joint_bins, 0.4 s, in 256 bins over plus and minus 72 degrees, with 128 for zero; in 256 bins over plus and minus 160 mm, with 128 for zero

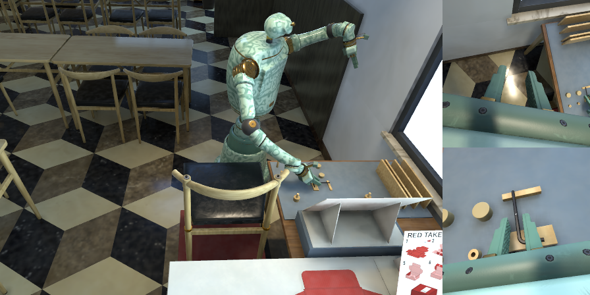R joints 50 41 -63 56 125 -30 119, 633 -300 774, 62 49 -61, 63 -77 2, 21. L joints 121 48 -83 108 127 -125 -63, 518 246 1225, 49 13 -86, 27 -96 1, 32. Torso joints 329. Base. Camera 849 -1583 1976, -43 63 -65, 81 59 5

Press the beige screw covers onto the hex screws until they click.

141 139 114 147 117 126 154 102 118 131 140 129 124 135 101 103 128 128 128 128
